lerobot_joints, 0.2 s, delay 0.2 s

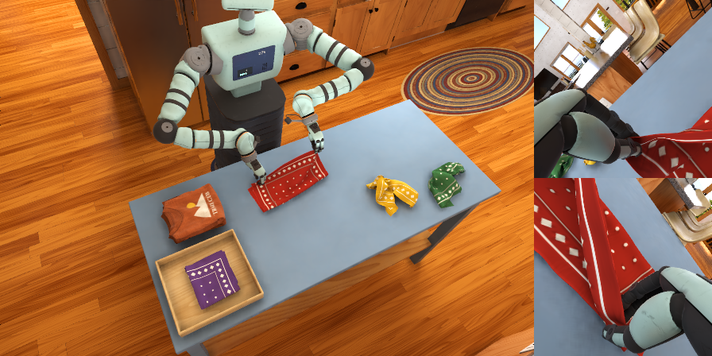R joints 62 56 -80 119 52 -75 99, 444 -138 861, -4 -1 -100, 97 23 -4, 12, tips 13 27 104, 18 51 105, 4 52 106. L joints 78 49 -81 124 63 -111 139, 486 99 981, 26 3 -97, -96 -12 -26, 0, tips 14 -33 105, 18 -43 106, 5 -41 106. Torso joints 279. Base. Camera 1203 -503 2098, -50 27 -82, 43 90 3
{"right_j1.pos": 62.3, "right_j2.pos": 56.4, "right_j3.pos": -80.1, "right_j4.pos": 118.8, "right_j5.pos": 52.0, "right_j6.pos": -75.2, "right_j7.pos": 98.7, "right_grip.pos": 15, "right_thumb_x.pos": 13.0, "right_thumb_y.pos": 27.2, "right_thumb_z.pos": 104.2, "right_index_x.pos": 17.8, "right_index_y.pos": 50.9, "right_index_z.pos": 105.3, "right_middle_x.pos": 3.6, "right_middle_y.pos": 52.4, "right_middle_z.pos": 105.5, "left_j1.pos": 78.3, "left_j2.pos": 48.7, "left_j3.pos": -80.6, "left_j4.pos": 123.6, "left_j5.pos": 62.8, "left_j6.pos": -111.2, "left_j7.pos": 138.7, "left_grip.pos": 0, "left_thumb_x.pos": 13.6, "left_thumb_y.pos": -33.2, "left_thumb_z.pos": 105.4, "left_index_x.pos": 18.2, "left_index_y.pos": -42.5, "left_index_z.pos": 105.6, "left_middle_x.pos": 5.2, "left_middle_y.pos": -40.5, "left_middle_z.pos": 106.2, "t1.pos": 278.9, "forward.pos": 0.0, "left.pos": 0.0, "turn_left.pos": 0.0}

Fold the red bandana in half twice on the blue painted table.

{"right_j1.pos": 62.3, "right_j2.pos": 56.4, "right_j3.pos": -80.1, "right_j4.pos": 118.8, "right_j5.pos": 52.0, "right_j6.pos": -75.2, "right_j7.pos": 98.7, "right_grip.pos": 8, "right_thumb_x.pos": 13.0, "right_thumb_y.pos": 31.4, "right_thumb_z.pos": 104.5, "right_index_x.pos": 17.8, "right_index_y.pos": 47.0, "right_index_z.pos": 105.4, "right_middle_x.pos": 3.7, "right_middle_y.pos": 46.9, "right_middle_z.pos": 105.4, "left_j1.pos": 78.4, "left_j2.pos": 48.7, "left_j3.pos": -80.6, "left_j4.pos": 123.6, "left_j5.pos": 62.8, "left_j6.pos": -111.2, "left_j7.pos": 138.7, "left_grip.pos": 0, "left_thumb_x.pos": 15.1, "left_thumb_y.pos": -57.0, "left_thumb_z.pos": 95.3, "left_index_x.pos": 16.0, "left_index_y.pos": -27.3, "left_index_z.pos": 98.5, "left_middle_x.pos": 4.3, "left_middle_y.pos": -32.3, "left_middle_z.pos": 101.5, "t1.pos": 278.9, "forward.pos": 0.0, "left.pos": 0.0, "turn_left.pos": 0.0}
